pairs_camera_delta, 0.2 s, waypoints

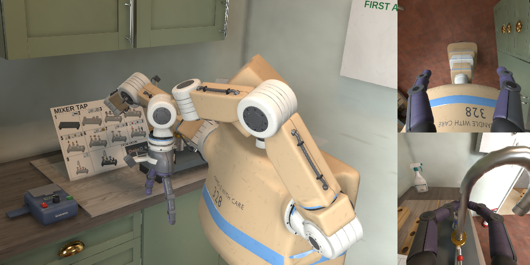R -78 -130 1864, 81 7 58, 55 27 -79, 12, tips 0 -16 145, 0 13 144. L -95 172 1106, -5 93 36, -45 -34 82, 126, tips 0 75 146, 0 -74 147. Base. Camera 864, 6 -93 -35

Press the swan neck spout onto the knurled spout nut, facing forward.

R: position x=+0 y=+9 z=+4 rotation rx=-1.1 ry=+0.0 rz=+0.1 grip=-12 thumb thumb_x=+0 thumb_y=+36 thumb_z=-23 index index_x=+0 index_y=-49 index_z=-41 | L: position x=+0 y=+0 z=+1 rotation rx=-0.1 ry=+0.0 rz=+0.0
